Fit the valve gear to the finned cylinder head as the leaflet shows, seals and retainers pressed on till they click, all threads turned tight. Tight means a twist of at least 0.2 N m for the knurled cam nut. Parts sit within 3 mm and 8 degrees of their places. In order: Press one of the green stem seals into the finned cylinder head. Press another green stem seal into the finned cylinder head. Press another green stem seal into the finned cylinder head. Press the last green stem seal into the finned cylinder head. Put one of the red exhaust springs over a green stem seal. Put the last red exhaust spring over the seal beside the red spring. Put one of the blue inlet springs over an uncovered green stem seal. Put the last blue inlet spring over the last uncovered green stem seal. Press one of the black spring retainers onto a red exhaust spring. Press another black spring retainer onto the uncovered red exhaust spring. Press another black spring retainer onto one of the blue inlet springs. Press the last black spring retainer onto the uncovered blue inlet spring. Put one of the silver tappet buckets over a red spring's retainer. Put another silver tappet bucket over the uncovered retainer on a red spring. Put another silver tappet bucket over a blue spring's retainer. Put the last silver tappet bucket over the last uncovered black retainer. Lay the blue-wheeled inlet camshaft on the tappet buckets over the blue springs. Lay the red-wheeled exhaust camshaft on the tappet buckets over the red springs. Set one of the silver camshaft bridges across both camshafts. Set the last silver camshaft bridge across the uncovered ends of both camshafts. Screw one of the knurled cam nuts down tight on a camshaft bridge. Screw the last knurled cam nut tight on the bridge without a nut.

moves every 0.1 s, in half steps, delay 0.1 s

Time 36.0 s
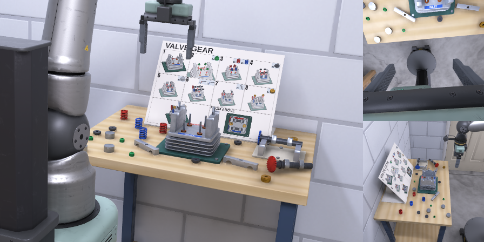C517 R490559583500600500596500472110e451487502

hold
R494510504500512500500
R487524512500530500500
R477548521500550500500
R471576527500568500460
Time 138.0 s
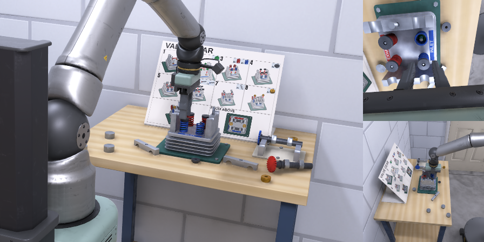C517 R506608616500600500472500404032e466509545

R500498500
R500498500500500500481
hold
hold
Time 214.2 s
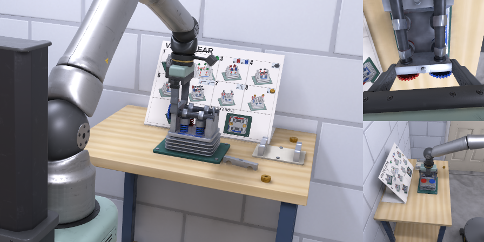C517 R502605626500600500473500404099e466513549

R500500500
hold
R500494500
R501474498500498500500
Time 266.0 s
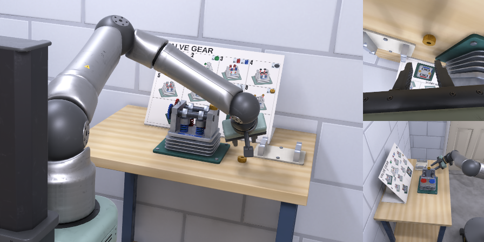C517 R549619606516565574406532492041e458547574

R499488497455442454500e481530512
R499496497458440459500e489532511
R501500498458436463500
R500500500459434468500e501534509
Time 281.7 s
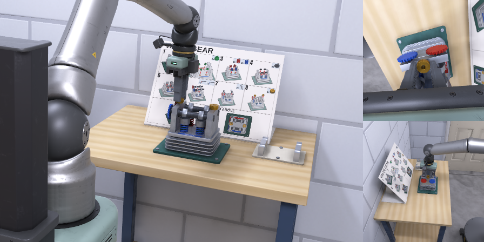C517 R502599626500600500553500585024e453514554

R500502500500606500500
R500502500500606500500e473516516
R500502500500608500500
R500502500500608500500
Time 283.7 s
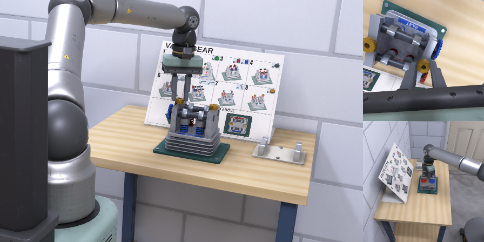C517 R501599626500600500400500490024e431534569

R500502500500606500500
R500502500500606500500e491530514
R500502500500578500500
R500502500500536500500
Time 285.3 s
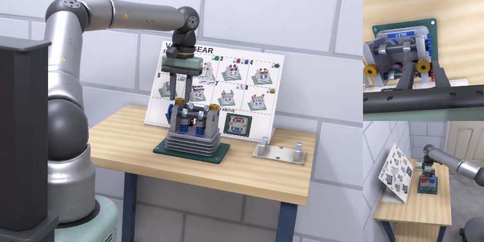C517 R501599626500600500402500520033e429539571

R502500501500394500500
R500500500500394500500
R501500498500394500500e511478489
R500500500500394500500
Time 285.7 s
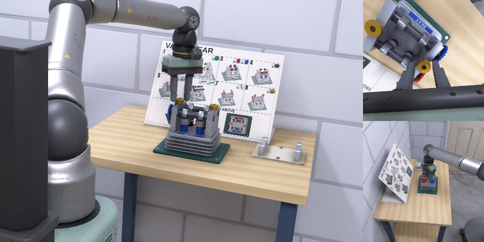C517 R502599626500600500418500443033e432533568

R499500502500394500500
R500498500500394500500e513478488
R500500500500394500500
R500502500500394500500
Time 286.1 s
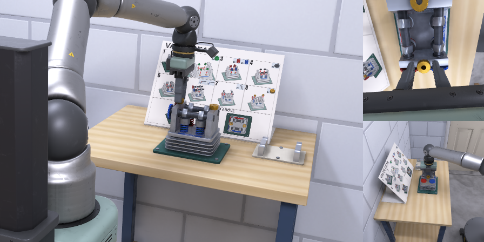C517 R501599626500600500485500401033e435528566

R501498498500394500500e518480487
R500500500500394500500
R499500502500394500500
R501498498500394500500e519480488
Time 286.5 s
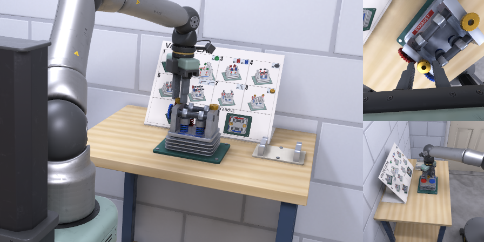C517 R501599626500600500561500421033e439524563

R500500500500394500500
R500502500500394500500
R500500500500394500500
R498498499500394500500e518486487
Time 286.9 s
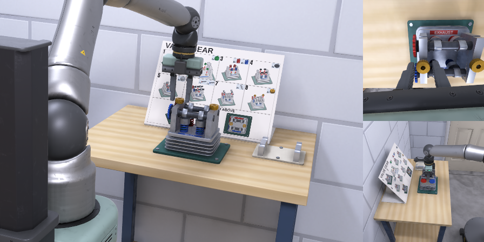C517 R502599626500600500599500490033e444519559

R500500500500394500500
R500500500500394500500
R502500501500394500500
R500500500500394500500e519490488
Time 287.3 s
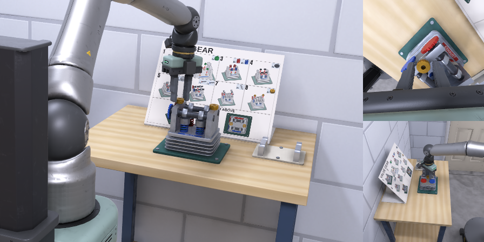C517 R501599626500600500576501565033e449516556

R500500500500394500500
R500500500500394500500
R502500501500394500500
R500500500502394501500e519490488
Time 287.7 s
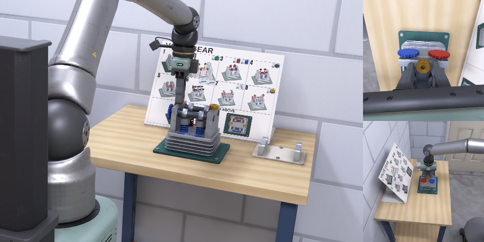C517 R502599626500600499505501600033e454514554

R498500499502394501500
R498500499500394500500
R503500499500404500500e534494483
R502500501500444500500
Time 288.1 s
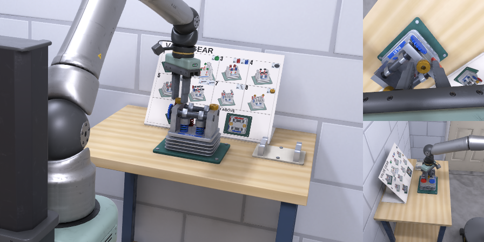C517 R501599626500600500432500573033e459512551

R500498500500482500500
hold
hold
R500502500500502500467
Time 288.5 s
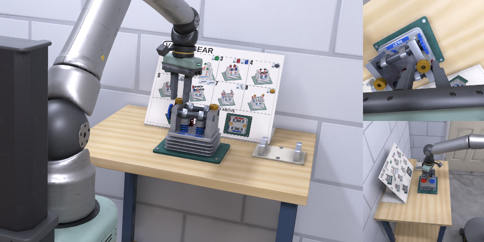C517 R502599626500600500421500561033e462512550

hold
R500500500
hold
R500500500500510500500
R500500500500548500500
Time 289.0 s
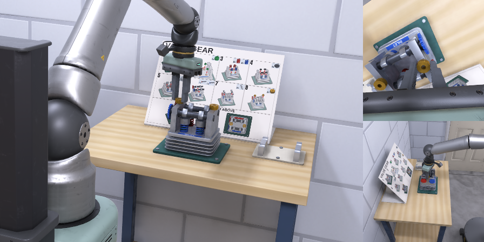C517 R501599626500600500421500561025e462512550

R500500500500588500500
R500500500500604500500
R500500500500606500500
R500500500500606500500
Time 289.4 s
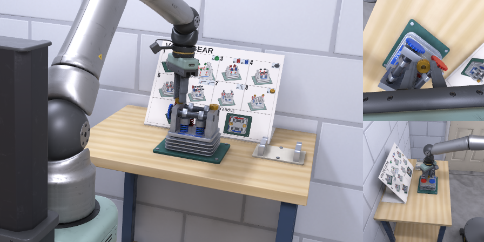C517 R502599626500600500465500594025e459512551

R500500500500606500500e474508514
R500500500500606500500
R500500500500606500500
R500500500500606500500
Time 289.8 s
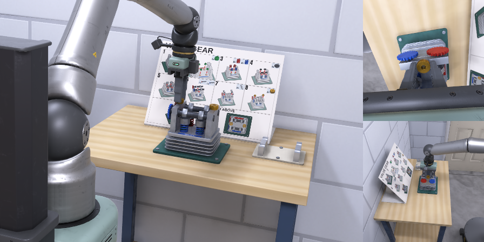C517 R502599626500600500544500590025e454514554

R500500500500606500500e473514516
R500500500500606500500
R500500500500606500500
R500500500500606500500
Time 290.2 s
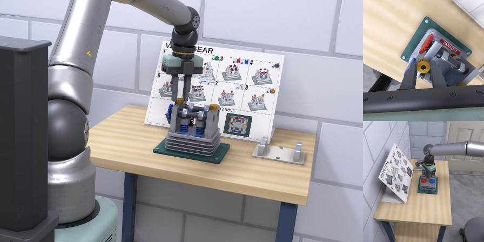C517 R501599626500600500595500530025e448516556

R500500500500606500500e475516516
R500500500500606500500
R500500500500606500500
R500500500500606500500
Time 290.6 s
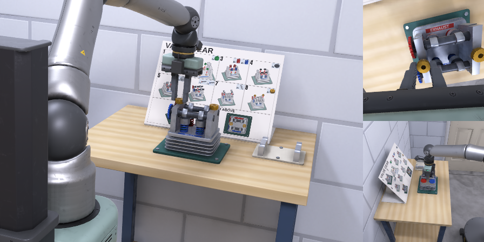C517 R501599626500600500587500451025e443519559

R500500500500606500500e478524519
R500500500500606500500
R500500500500608500500
R500502500500606500500
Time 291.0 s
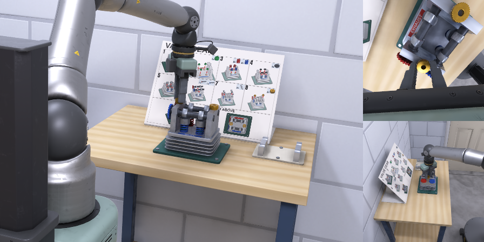C517 R501599626500600500525500403025e438524563

R500502500500606500500e481526516
R500502500500606500500
R500502500500606500500
R500500500500606500500
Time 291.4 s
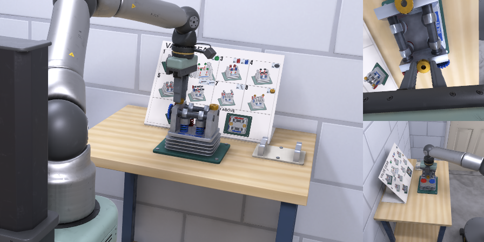C517 R501599626500600500447500415025e435529566

R500500500500606500500e484528515
R500500500500606500500
R500500500500608500500
R500500500500606500500e489524511
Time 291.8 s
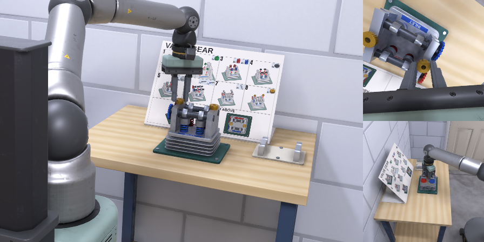C517 R501599626500600500402500480025e432534568

R500502500500606500500
R500502500500606500500
R500502500500596500500e494522511
R500500500500556500500
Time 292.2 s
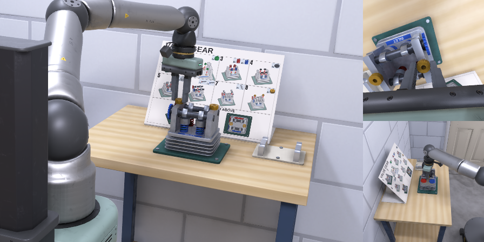C517 R501599626500600500418500557025e429539571

R500500500500518500500
hold
hold
R500500500500500500510
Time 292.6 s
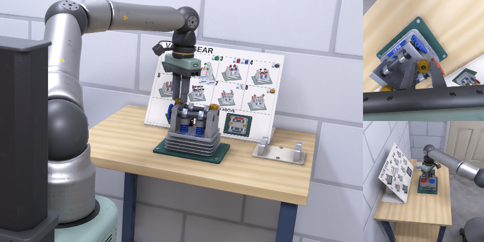C517 R502599626500600500435500576025e429541571

R500500500500500500509
hold
hold
R500500500500490500500
R500500500500452500500
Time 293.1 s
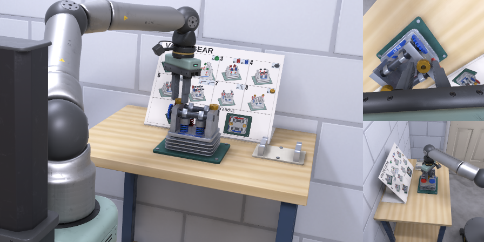C517 R502599626500600500435500576034e429541571

R500500500500412500500e507484494
R500500500500396500500
R500500500500394500500
R501500498500394500500e510478491
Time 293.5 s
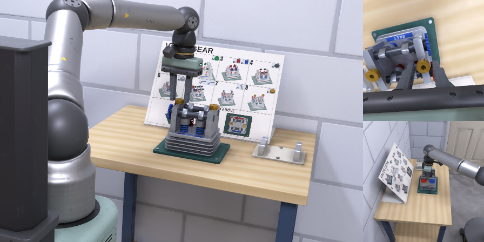C517 R501599626500600500405500530034e430537570

R502500501500394500500
R500500500500394500500
R500498500500394500500e513478488
R500500500500394500500
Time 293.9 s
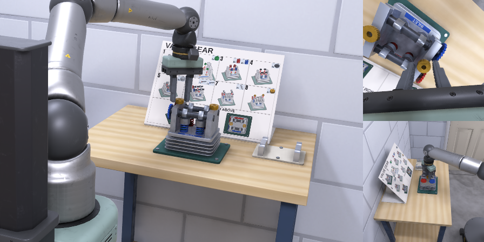C517 R502599626500600500412500452034e433532567

R500500500500394500500
R501498498500394500500e516478487
R500500500500394500500
R499502502500394500500
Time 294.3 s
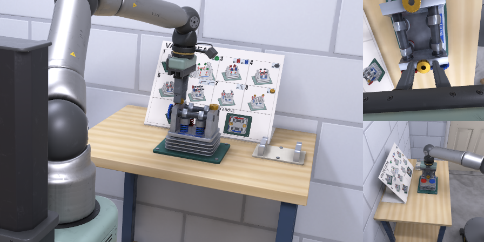C517 R502599626500600500475500403034e436527564

R500498500500394500500e518480487
R500498500500394500500
R500500500500394500500
R501500498500394500500
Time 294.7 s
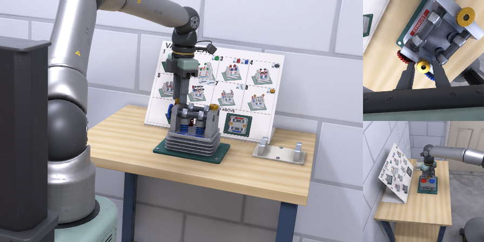C517 R501599626500600500553500415034e441522561

R500500500500394500500e519486490
R500500500500394500500
R497500501500394500500
R500500500500394500500
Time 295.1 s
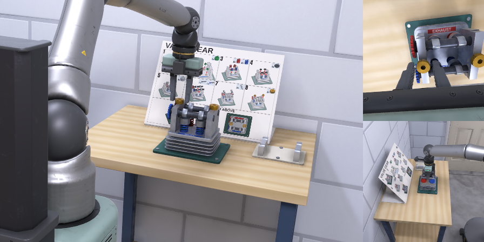C517 R501599626500600500598500480034e445518558

R500500500500394500500e521488489
R500500500500394500500
R500500500500394500500
R502500501500394500500
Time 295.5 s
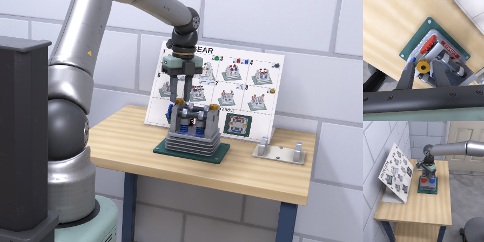C517 R501599626500600500582500557034e450515556

R500500500500394500500e519492488
R500498500500394500500
R500500500500394500500
R502500501502394501500
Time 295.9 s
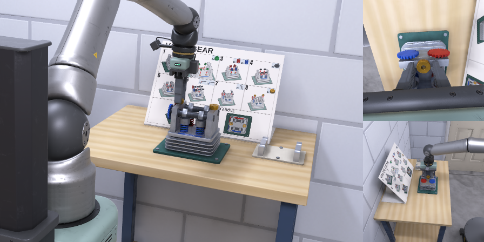C517 R501599626500600499515501599034e456513553

R500500500500394500500e519494488
R498500499500396500500
R497500501500404500500
R503500499500442500500
